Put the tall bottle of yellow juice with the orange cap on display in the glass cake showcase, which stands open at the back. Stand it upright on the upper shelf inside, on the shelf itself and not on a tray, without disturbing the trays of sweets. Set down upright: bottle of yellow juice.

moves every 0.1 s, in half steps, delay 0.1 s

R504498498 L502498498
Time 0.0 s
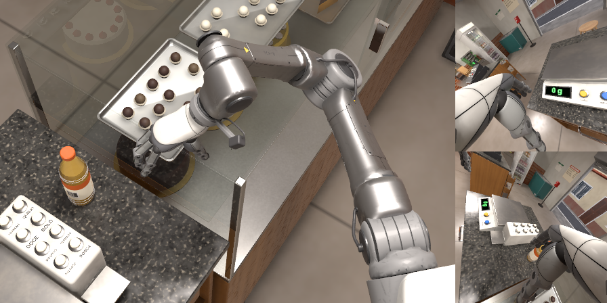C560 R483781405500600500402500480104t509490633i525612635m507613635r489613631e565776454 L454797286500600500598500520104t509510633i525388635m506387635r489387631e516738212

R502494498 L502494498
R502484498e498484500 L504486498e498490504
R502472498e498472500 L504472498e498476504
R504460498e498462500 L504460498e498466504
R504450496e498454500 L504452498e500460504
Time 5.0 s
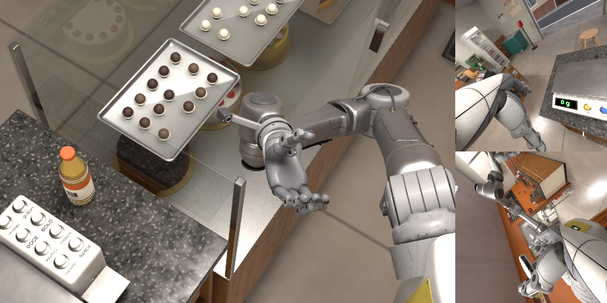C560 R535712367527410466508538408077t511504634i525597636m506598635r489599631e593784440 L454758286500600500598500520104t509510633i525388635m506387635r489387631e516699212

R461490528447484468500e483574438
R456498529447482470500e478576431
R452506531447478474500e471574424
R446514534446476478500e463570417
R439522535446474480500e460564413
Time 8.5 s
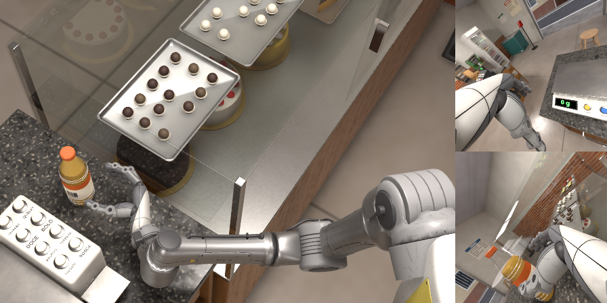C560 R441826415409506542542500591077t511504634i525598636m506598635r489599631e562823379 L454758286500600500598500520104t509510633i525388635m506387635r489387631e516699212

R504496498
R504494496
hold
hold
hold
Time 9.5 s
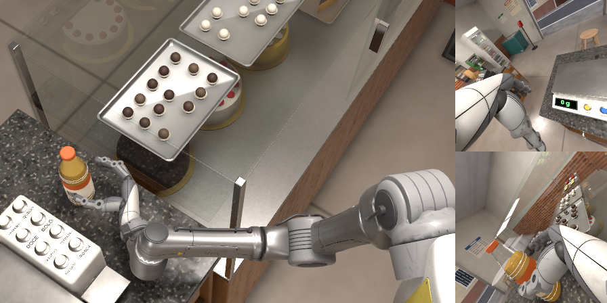C560 R433827419409507540540500591083t511502634i525600636m506601635r489601631e556821381 L454758286500600500598500520104t509510633i525388635m506387635r489387631e516699212

R470500513t500501500i500499500m500498500r500498500
R477498509t501504500i500496500m500495500r500495500
R483496508m500495500r500495500
R491498505t501504500i500496500m500495500r500495500
Rt501504500i500496500m500496500r500496500
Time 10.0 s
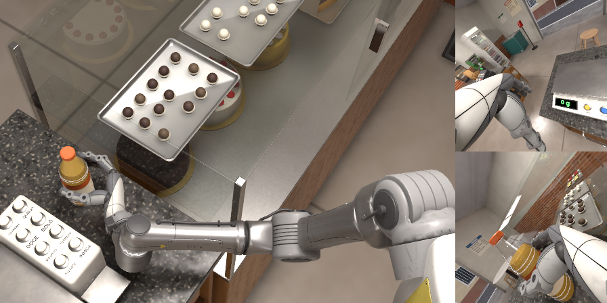C560 R425828423408507539540500592075t511505634i525597636m506596635r489596631e548818382 L454758286500600500598500520104t509510633i525388635m506387635r489387631e516699212

Rt501504500i500496500
Rt500511500i500495500m500497500
Rt500501500i500499500m500498500r500498500
Rt500501500i500498500m500496500r500495500
Rt500499500i500496500m500495500r500495500
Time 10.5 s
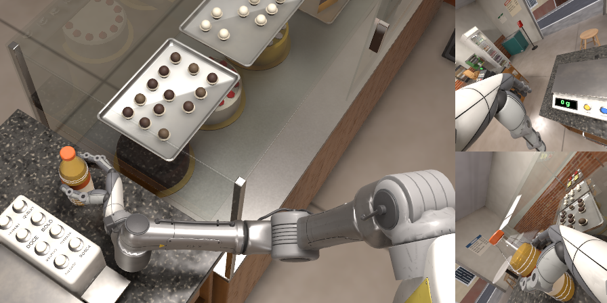C560 R425828423408508539540500592063t512512634i525591636m506591635r489592631e547818382 L454758286500600500598500520104t509510633i525388635m506387635r489387631e516699212

Rm500495500r500495500
Ri500495500m500501500r500501500
Ri500495500
R502496496t501510499m500496499r500498500
Rt502529495i499486498m500490498r500496500
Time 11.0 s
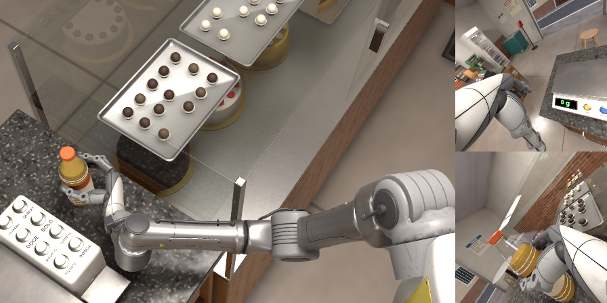C560 R425828423408508539540500592061t512511634i525587636m506590635r489590631e548818382 L454758286500600500598500520104t509510633i525388635m506387635r489387631e516699212

Rt504544488i498476495m500486497r500494499
Rt504545487i498473494m500485497r500493499
R504494498t504546486i498471493m500483496
R504484498t504546485r500493499
R504474496t504547485
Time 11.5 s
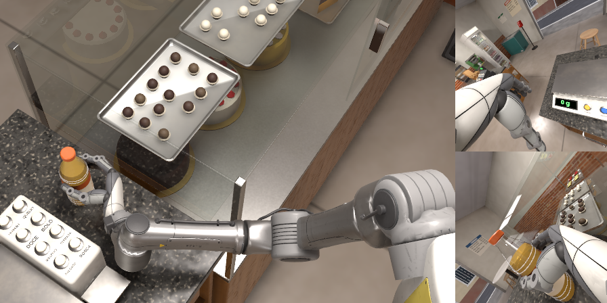C560 R425828423408508539539500592056t513514634i525586635m507587635r489588631e548818382 L454758286500600500598500520104t509510633i525388635m506387635r489387631e516699212

R509466495t504547485m499484497
R515464494t504547485
R513476493t504547485e503498508
R506488497t504547485e495496507
Rt504547485
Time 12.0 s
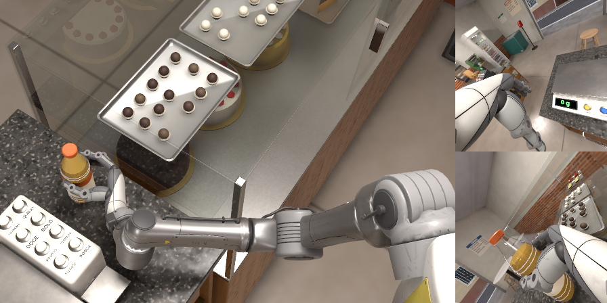C560 R427822422408508539539500592056t513514634i525586635m506587635r489588631e550818383 L454758286500600500598500520104t509510633i525388635m506387635r489387631e516699212

Rt504547485
R507496495t504547485
R524494483t504547485
R546492469500502500500t504547485
R568490456500504500500t504547485
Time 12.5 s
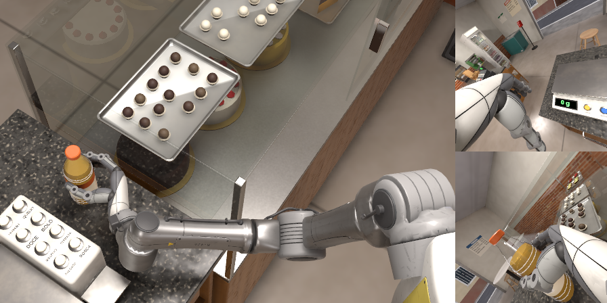C560 R430822420409508540540500592056t513514634i525586635m506587635r489588631e552819383 L453758286500600500598500520104t509510633i525388635m506387635r489387631e516699212

R581492445t504547485
R590492440502502502500t504547485m500484496e566518488
R590494438502502502500t504547485r500493500e564512503
R592496438t504547485e566510502
R592496438t504547485e565504512
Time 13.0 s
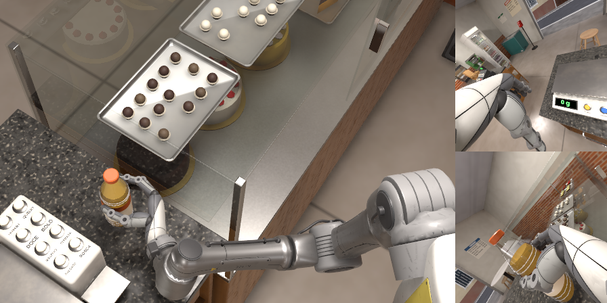C560 R452821405409508542542500591056t513514634i525586635m506587635r488588631e570824379 L454758286500600500598500520104t509510633i525388635m506387635r489387631e516699212

R592494440500498502500t503547485i498473494e567502510
R594496441500494502500t503547485e574502503
R596496441502492500500t503547485e576498507
R597498445502492500500t503547485e580492505
R599498449500488502500t503547485r501493499e588488504
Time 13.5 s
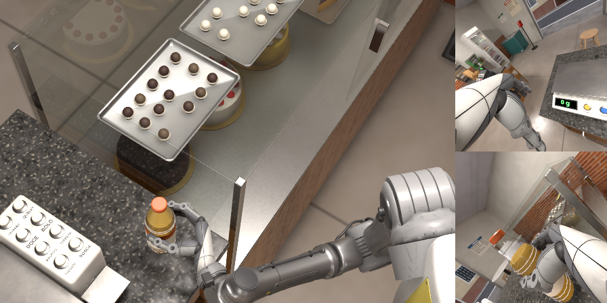C560 R478821389408508537537500593056t513514634i524586635m506587635r488588632e591825381 L454758286500600500598500520104t509510633i525388635m506387635r489387631e516699212

R602500454500486502500t503547485e596482505
R605502464502486502500t503547485e599474512
R608504474502488502500t503547485e599464518
R608504491t503547485e596458519
R608506507t503547485e592454519
